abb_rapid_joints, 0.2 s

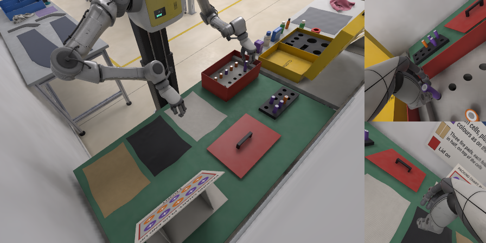R joints 46 73 -92 132 6 -62 100, 491 -271 1003, 0 0 -100, 100 1 0, 30, tips 15 27 134, 26 73 135, 6 74 135, -11 43 71. L joints -14 32 -16 126 9 -67 29, 443 342 934, 2 0 -100, -100 -1 -2, 11, tips 16 -37 133, 26 -66 135, 6 -63 134, -11 -47 60. Torso joints 918. Base. Camera 1033 -598 1727, -52 33 -79, 65 76 -11
T_ROB_R: MoveAbsJ [45.9,73.3,-92.0,132.3,5.9,-62.4,99.8], vmax, fine, tool0;
T_ROB_R: g_MoveTo 29.9;
T_ROB_R: Set_thumb [14.7,27.4,134.3];
T_ROB_R: Set_index [25.8,73.4,134.9];
T_ROB_R: Set_middle [6.3,73.6,135.0];
T_ROB_R: Set_ring [-11.0,43.3,71.3];
T_ROB_L: MoveAbsJ [-14.1,32.3,-15.7,126.5,9.0,-67.2,29.1], vmax, fine, tool0;
T_ROB_L: g_MoveTo 11.1;
T_ROB_L: Set_thumb [16.5,-37.4,133.2];
T_ROB_L: Set_index [26.3,-66.2,135.2];
T_ROB_L: Set_middle [6.2,-63.1,134.4];
T_ROB_L: Set_ring [-10.7,-47.0,60.1];
Set_torso [917.8];
Set_base [0.0,0.0,0.0];

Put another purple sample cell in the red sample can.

T_ROB_R: g_MoveTo 30.1;
T_ROB_R: Set_thumb [14.2,26.9,134.3];
T_ROB_R: Set_middle [6.3,73.7,135.1];
T_ROB_R: Set_ring [-11.0,43.3,71.4];
T_ROB_L: MoveAbsJ [-14.2,32.0,-15.9,125.8,8.7,-66.5,29.0], vmax, fine, tool0;
T_ROB_L: g_MoveTo 0.0;
T_ROB_L: Set_thumb [15.0,-58.4,125.2];
T_ROB_L: Set_index [23.2,-50.6,129.4];
T_ROB_L: Set_middle [6.2,-57.1,132.1];
T_ROB_L: Set_ring [-10.7,-46.4,60.4];
